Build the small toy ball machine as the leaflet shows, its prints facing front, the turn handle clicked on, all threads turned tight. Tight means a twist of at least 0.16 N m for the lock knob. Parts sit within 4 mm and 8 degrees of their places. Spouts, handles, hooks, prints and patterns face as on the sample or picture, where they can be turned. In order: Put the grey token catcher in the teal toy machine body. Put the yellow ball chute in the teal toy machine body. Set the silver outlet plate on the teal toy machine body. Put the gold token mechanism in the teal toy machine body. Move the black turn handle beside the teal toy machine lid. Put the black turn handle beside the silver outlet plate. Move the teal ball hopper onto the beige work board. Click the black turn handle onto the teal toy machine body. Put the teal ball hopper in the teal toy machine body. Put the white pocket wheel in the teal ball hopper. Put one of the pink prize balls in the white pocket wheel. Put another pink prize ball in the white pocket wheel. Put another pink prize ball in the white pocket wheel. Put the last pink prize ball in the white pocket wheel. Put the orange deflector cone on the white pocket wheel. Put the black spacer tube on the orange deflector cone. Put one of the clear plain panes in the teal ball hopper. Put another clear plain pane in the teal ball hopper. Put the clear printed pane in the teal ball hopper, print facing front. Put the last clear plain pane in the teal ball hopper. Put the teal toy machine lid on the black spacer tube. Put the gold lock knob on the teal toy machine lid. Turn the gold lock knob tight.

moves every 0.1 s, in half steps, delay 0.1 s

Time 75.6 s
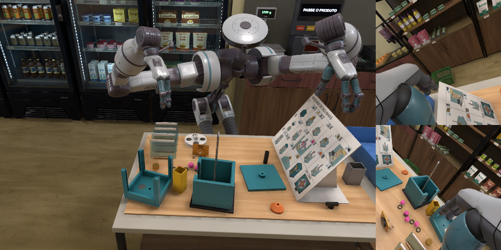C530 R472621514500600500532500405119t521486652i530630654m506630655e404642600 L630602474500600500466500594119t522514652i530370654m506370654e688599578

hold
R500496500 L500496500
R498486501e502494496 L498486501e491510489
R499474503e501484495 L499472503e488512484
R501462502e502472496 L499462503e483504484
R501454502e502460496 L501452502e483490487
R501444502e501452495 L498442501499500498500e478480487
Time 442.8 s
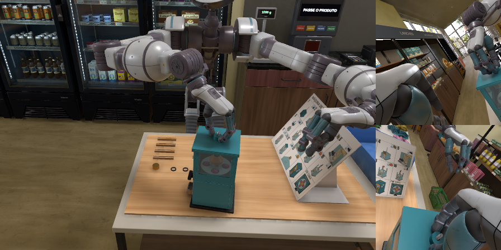C530 R525622443502600499579498439027t523534653i534582655m509582654e417583532 L586610408447583482578556528002t522459654i524425655m509446593e641594530

Rt499494501i501500500m500500501
Rt499496501
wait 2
Rt499499500
Rt499500500
hold
Rt499501500
hold
Rt499502500
R499498498
R499492498
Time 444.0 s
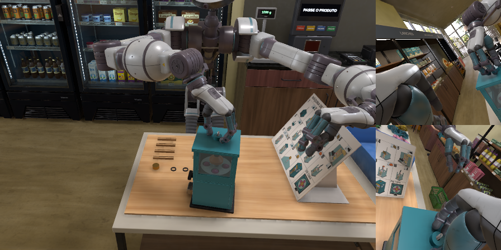C530 R525622443502600499579498438037t521528653i534586654m509586655e418583532 L586610408447583482578556528002t522459654i524425655m509446593e641594530

R500482500t500501500
R500474500t501501500
R501476502
R503486501
hold
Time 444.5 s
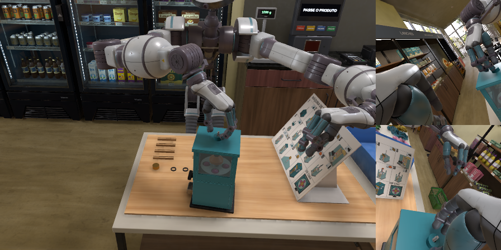C530 R525617443502600499579498439035t521530653i534586654m509586655e418581532 L586610408447583482578556528002t522459654i524425655m509446593e641594530

hold
hold
R488480500500502500500t500496500i499503500m500504500
R475462501t500495500i499505500m500505500
R445464505500504500500e466482521
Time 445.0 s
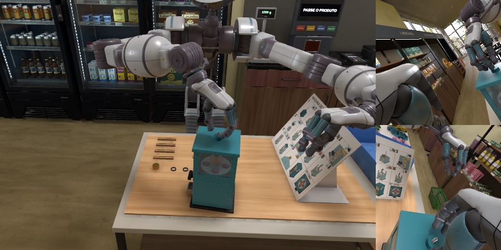C530 R524615443502600499578498438038t521529653i534587654m509587655e417579532 L586610407447583482578556528002t522459654i524425655m509446593e641594530

R417488510501506502500i500502500e443492537
R399510522500506500500e426508547
R398526536500506500500e419514556
R406544553503506501500
R415542561503506501500
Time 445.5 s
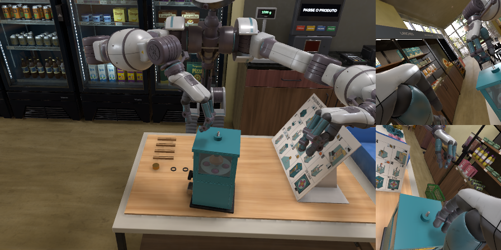C530 R504614448501600499576498435044t521526653i533590654m509591655e403580541 L586611408447583482578556528002t522458654i524425655m509446593e641594530

R421550567501506502500
R425554569501508502500
R428554570502508499500e429518580
R430558570502506499500
R433564567503506501500
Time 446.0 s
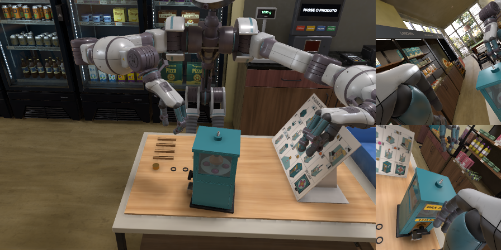C530 R484627465501600499571499430044t521526653i533590654m509591655e383586561 L586610408447583482578556528002t522458654i524425655m509446593e641594530

R438574563503506501500
R445582557503506501500
R453590550501506502500e464524564
R461598540501506502500e473520552
R469604530502506499500e482522539
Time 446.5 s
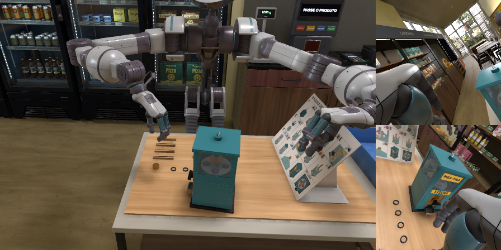C530 R469646480500600499567499426044t521526653i533590654m509591655e370593580 L586610408447583482578556528002t522458654i524425655m509446593e641594530

R479604520502506499500
R488598512500506500500
R496582505
R499560503500504500500
R500530500
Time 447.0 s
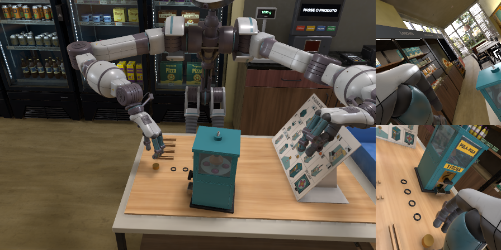C530 R464672485500600500564500423044t521526653i533590654m509591655e368599586 L586610408447583482578556528002t522458654i524425655m509446593e641594530

R500510500
hold
hold
R508512490
R515526479
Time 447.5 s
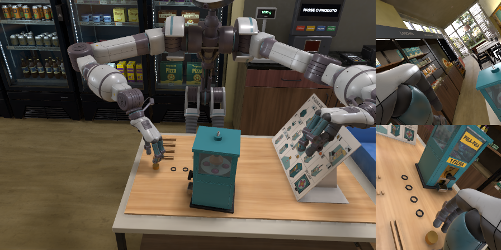C530 R464676485500600500563500422044t521526653i533590654m509591655e368601585 L585610408447583482578556528002t522458654i524425655m509446593e641594530

R515540479e516512472
R511546487e513512478
R504540495
R501528502
R499512503498498501500
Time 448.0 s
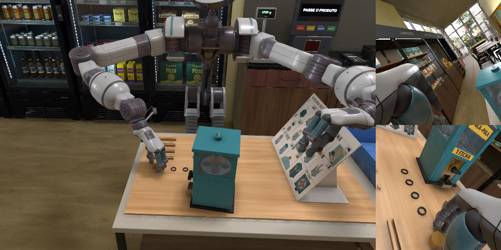C530 R466686482500600500563500422044t521526653i533590654m509591655e371605580 L586610407447583482578556528002t522458654i524425655m509446593e641594530

hold
R500502500
hold
Rt500502500i500499500m500498500
Rt500505500i500496500m500495500
hold
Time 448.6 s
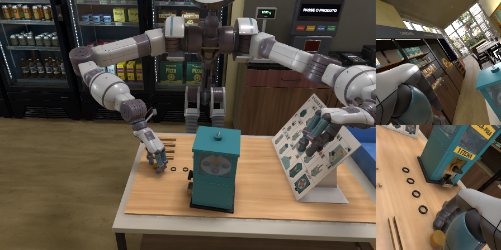C530 R466686482500600500563500423044t521526653i533590654m509590655e371605580 L586610408447583482578556528002t522458654i524425655m509446593e641594530

Rt500505500i500496500m500494500
Rt500505500i500496500m500495500
Rt500505500i500496500m500495500
Rt500506500i500496500m500494500
Rt500507500i500496500m500495500
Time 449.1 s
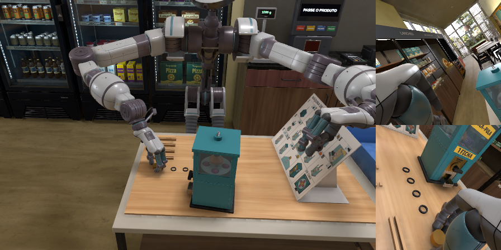C530 R466686482499600500563500423033t521529654i533583654m509582655e371605580 L586610408447583482578556528002t522458654i524425655m509446593e641594530

Rt500508499i500496500m500494499
Rt500508499i500495500m500494499
Rt500508499i500495500m500495500
Rt500502499i500495500m500501500
Rt500504499i500499500m500500499
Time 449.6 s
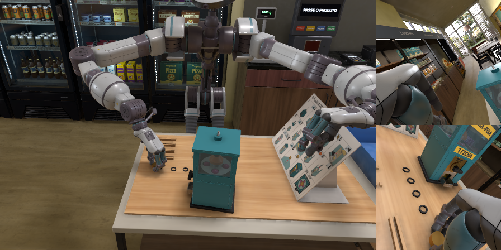C530 R466686482499600500563501423023t521533654i534578655m509575655e371605580 L586610408447583482578556528002t522458654i524425655m509446593e641594530

Rt502517496i499494498m500494497
Rt503531491i498488496m499487495
Rt505539485i497483493m499483492
hold
Ri497481493m499483492
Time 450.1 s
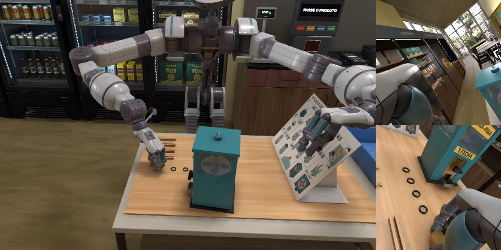C530 R466686482500600500563500423018t521537653i534576655m509574654e371605580 L586610408447583482578556528002t522458654i524425655m509446593e641594530

Rt504536486
Rm498482492
hold
hold
R500486500500498500500
R500466500500494500500
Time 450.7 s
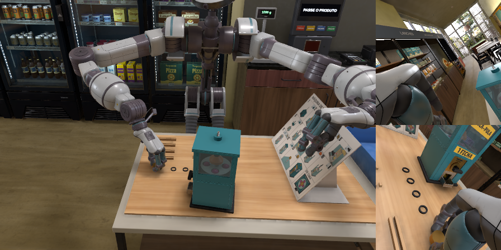C530 R466686482500600500563500423017t522537653i534576654m508573654e371605580 L586610408447583482578556528002t522458654i524425655m509446593e641594530

R502440499500488500500
R504420500500480500500
R505402497500474500500e498466497
R509390495502472499500e501460490
R513386490502472499500
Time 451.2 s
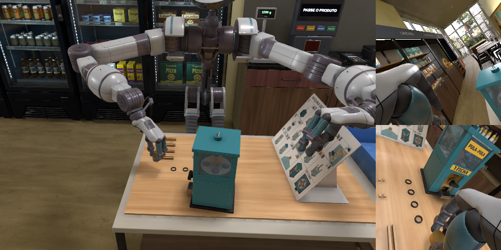C530 R467667482500600499575500433017t522538653i534576654m507573654e370597580 L586610408447583482578556528002t522458654i524425655m509446593e641594530

R519386486502470499500
R527390479502470499500
R537392475503470498500e532470445
R546400467503470498500e540470436
R556404461502470499500e552472424
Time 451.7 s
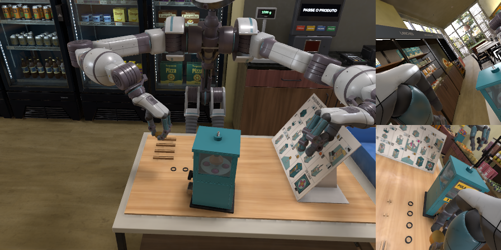C530 R473642478501600500588499453017t522538653i534576654m507573654e374592573 L585610408447583482578556528002t522458654i524425655m509446593e641594530

R566420455502472499500t503535486e565478414
R574426448502472499500e574478410
R581440444502472499500e585480409
R587452443502472499500e596482407
R590462440502472499500e605484408
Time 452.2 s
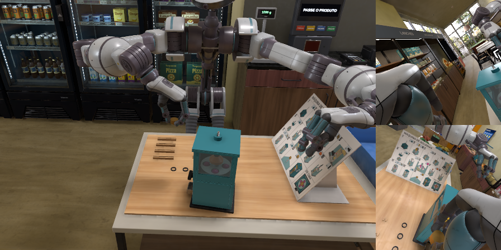C530 R492620465502600503598499480017t521538653i534576654m507573654e396585547 L586610408447583482578556528002t522458654i524425655m509446593e641594530

R592468439502470499500e611484416
R594472438500470500500
R594474438498472501500
R585482444498476501500
R572488454498478501500e609484452
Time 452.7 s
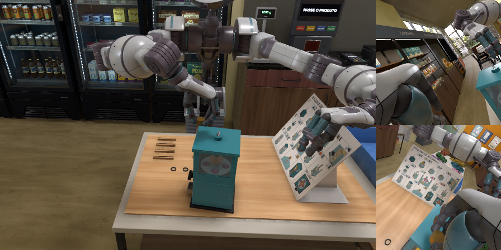C530 R514613451502600504600498504017t521538653i534576654m507573654e421582530 L586610408447583482578556528002t522458654i524425655m509446593e641594530

R552502466498484501500e580488470
R531510479498488501500
R513508490
hold
Rt502535487i497480493
